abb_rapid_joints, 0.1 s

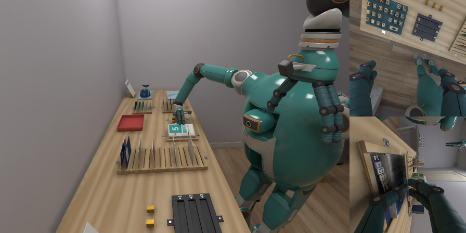R joints 62 93 -120 75 25 90 26, 299 -443 59, 24 95 -21, 7 20 98, 0, tips 0 -7 145, 12 6 146, -12 7 146. L joints 11 140 27 104 -36 94 -57, 328 292 407, 0 0 -100, 0 -100 0, 126, tips 0 75 145, 12 -74 147, -12 -74 147. Torso joints 465. Base. Camera 707 560 580, -31 -86 -40, -94 34 0
T_ROB_R: MoveAbsJ [62.0,93.3,-119.5,75.1,24.9,90.3,26.3], vmax, fine, tool0;
T_ROB_R: g_MoveTo 0.0;
T_ROB_R: Set_thumb [0.0,-7.2,144.7];
T_ROB_R: Set_index [11.5,6.2,146.4];
T_ROB_R: Set_middle [-11.5,6.8,145.8];
T_ROB_L: MoveAbsJ [11.4,140.3,27.2,103.8,-36.1,94.3,-57.0], vmax, fine, tool0;
T_ROB_L: g_MoveTo 126.1;
T_ROB_L: Set_thumb [0.0,75.1,145.4];
T_ROB_L: Set_index [11.5,-74.1,146.5];
T_ROB_L: Set_middle [-11.5,-74.1,146.5];
Set_torso [465.1];
Set_base [0.0,0.0,0.0];

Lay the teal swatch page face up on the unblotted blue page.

T_ROB_R: MoveAbsJ [62.0,93.4,-119.5,75.1,24.9,90.3,26.4], vmax, fine, tool0;
T_ROB_R: Set_thumb [0.0,-4.2,143.2];
T_ROB_R: Set_index [11.5,2.2,144.9];
T_ROB_R: Set_middle [-11.5,3.3,144.8];
Set_base [0.0,-0.2,0.0];
